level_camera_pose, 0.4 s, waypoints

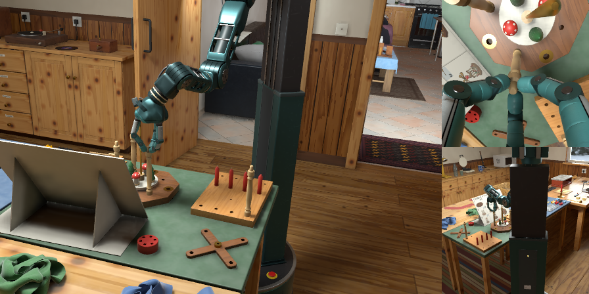R -193 533 1254, -7 100 1, 97 6 22, 9, tips 0 -16 152, 10 6 150, -10 6 150. Base. Camera 1502, 2 38 92, 100 -5 0
R452633563493600501597506522009t500500500i500500500m500500500 B500500500

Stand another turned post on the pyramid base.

R452633563493600501597506522032t500492500i510505502m487508503
